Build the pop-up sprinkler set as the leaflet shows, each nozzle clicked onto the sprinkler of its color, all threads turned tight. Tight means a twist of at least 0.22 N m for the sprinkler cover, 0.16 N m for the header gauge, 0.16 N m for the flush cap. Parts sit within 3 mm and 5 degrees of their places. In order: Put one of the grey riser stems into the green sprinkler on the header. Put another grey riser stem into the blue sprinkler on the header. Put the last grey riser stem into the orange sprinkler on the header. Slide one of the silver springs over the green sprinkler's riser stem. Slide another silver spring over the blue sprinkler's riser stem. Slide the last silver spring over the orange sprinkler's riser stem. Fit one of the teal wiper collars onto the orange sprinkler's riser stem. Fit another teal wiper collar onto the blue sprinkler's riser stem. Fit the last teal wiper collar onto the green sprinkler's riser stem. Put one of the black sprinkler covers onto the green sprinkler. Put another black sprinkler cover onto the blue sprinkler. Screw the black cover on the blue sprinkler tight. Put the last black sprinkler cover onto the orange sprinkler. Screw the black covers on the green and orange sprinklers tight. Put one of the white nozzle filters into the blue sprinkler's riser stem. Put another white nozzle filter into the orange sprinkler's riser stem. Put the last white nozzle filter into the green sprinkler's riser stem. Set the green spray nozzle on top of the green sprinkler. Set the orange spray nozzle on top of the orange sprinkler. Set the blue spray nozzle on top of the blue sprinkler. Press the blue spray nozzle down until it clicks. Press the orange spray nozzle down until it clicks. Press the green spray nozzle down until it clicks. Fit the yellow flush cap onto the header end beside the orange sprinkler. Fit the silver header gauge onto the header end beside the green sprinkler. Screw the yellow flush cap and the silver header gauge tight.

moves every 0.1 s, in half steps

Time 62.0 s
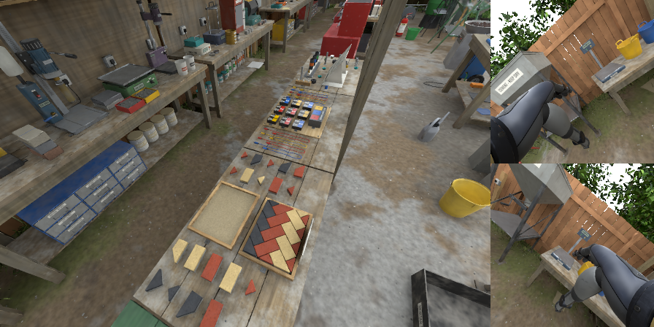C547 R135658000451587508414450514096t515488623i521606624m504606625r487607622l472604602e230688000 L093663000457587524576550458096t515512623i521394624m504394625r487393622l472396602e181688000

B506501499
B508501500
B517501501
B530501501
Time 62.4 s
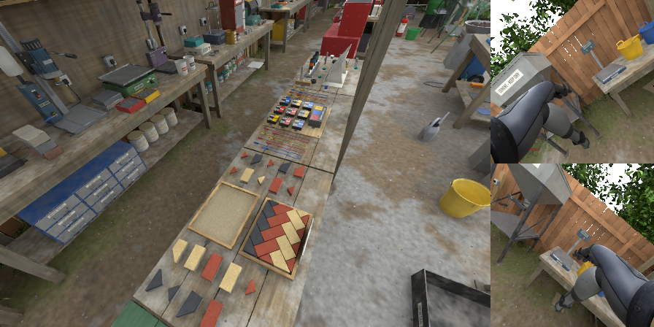C547 R132657000450586508415449514096t515488623i521606624m504606625r487607622l472604602e225688000 L091662000456586524575550458096t515512623i521394624m504394625r487393622l472396602e177688000

B541500497
B550500496
B557500497
B561500497
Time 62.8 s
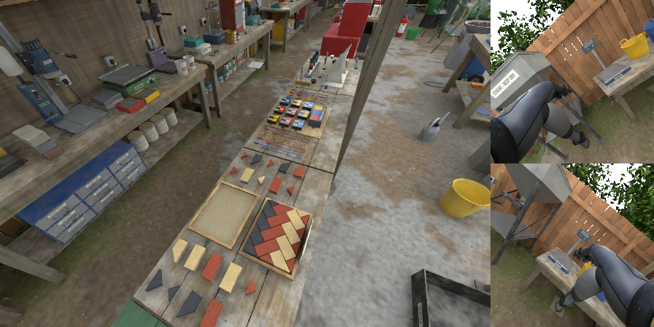C547 R111658000451587508415450514096t515488623i521606624m504606625r487607622l472604602e206689000 L070663000456587524576550458096t515512623i521394624m504394625r487393622l472396602e158688000

B563500497
B563500497
B560499497
B555499497
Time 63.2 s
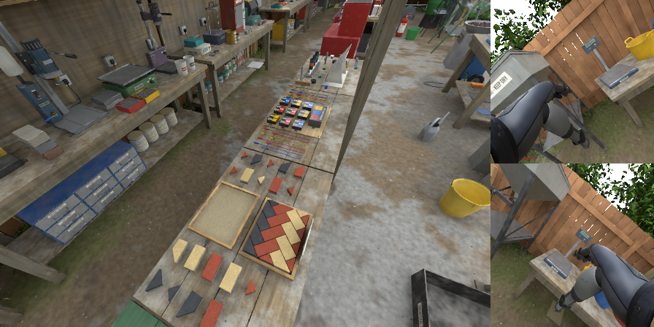C547 R086658000451587508415450514096t515488623i521606624m504606625r487607622l472604602e181688000 L045663000457587524576550458096t515512623i521394624m504394625r487393622l472396602e132688000

B548499499
B539499500
B528499500
B516500501
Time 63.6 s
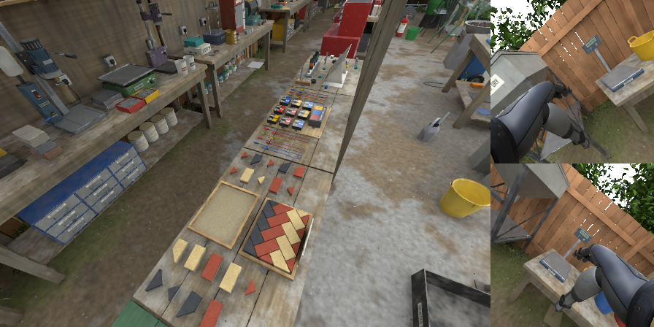C547 R070658000451587508414450515096t515488623i521606624m504606625r487607622l472604602e165688000 L028663000457587524576550457096t515512623i521394624m504394625r487393622l472396602e116688000

B505500500
B503500497
B507499490
B514499483
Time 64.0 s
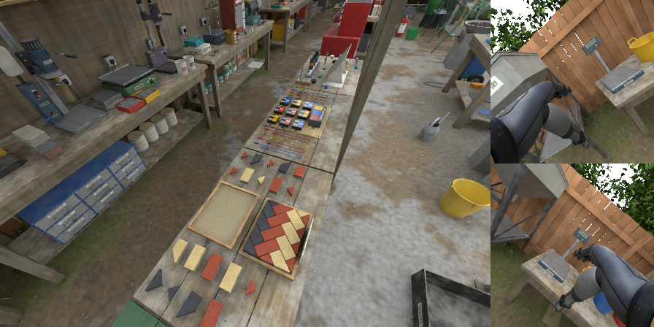C547 R070657000450586509415450516096t515488623i521606624m504606625r487607622l472604602e164688000 L027662000457586525575550456096t515512623i521394624m504394625r487393622l472396602e113688000

B519499476
B524499469
L498502504 B529499462
R504498502 B533498457
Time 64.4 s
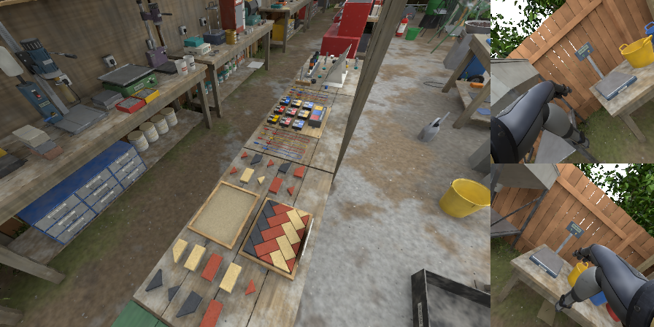C547 R069658002452587514417450524096t515488623i521606624m504606625r487607622l472604602e161689000 L018663000460587529570550449096t515512623i521394624m504394625r487393622l472396602e098688000

L501498503 B537498451
B540498447
B544497442
R501502503 B548497436
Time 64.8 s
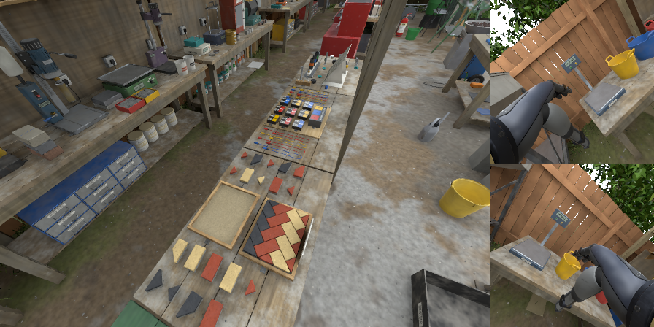C547 R072657024455587522422450537096t515488623i521606624m504606625r487607622l472604602e158688000 L007663000465587536561550438096t515512623i521394624m504394625r487393622l472396602e076688000

L501500503 B551496433
B553496430
B556496427
B558496425
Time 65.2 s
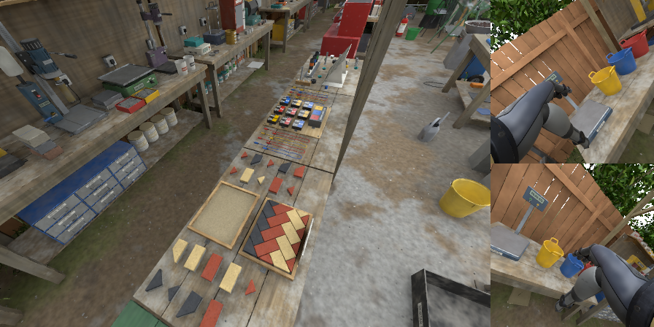C547 R081657053461587531432450553096t515488623i521606624m504606625r487607622l472604602e156688000 L001663000474587542546550427096t515512623i521394624m504394625r487393622l472396602e052688000

L501500503 B560495421
B561495419
B561495420
B562495420
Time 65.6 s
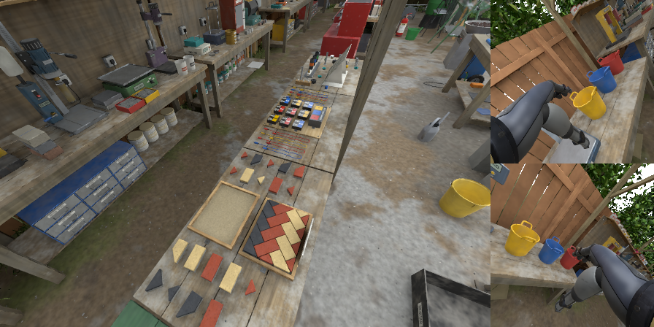C547 R098658083470587540447450569096t515488623i521606624m504606625r487607622l472604602e157688006 L006663045485587547526550417096t515512623i521394624m504394625r487393622l472396602e033688000

B562495419
B561495419
B560494420
B560495422
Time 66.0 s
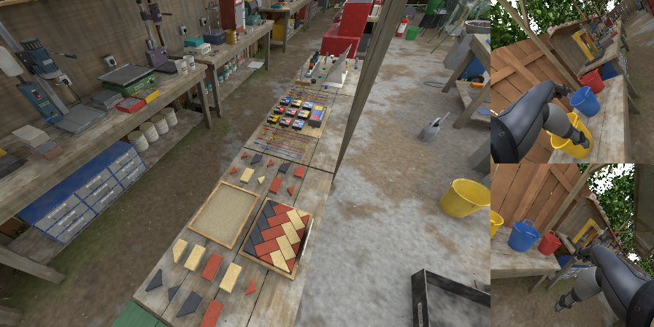C547 R123658107481587546467450580096t515488623i521606624m504606625r487607622l472604602e160688018 L024663094498587550504550413096t515512623i521394624m504394625r487393622l472396602e025688000

B558495426
B555495428
B553495430
B551496436
